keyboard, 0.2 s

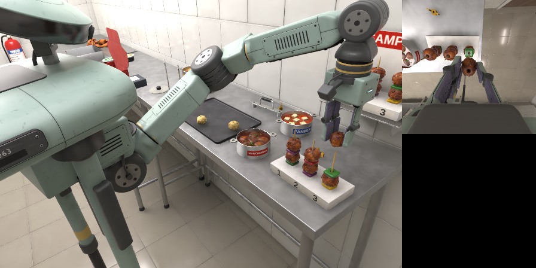R 281 352 524, -1 100 0, 52 1 -86, 31. Base. Camera 536, -5 52 85, 100 10 0

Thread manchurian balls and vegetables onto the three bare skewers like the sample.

> d1 f3 x2
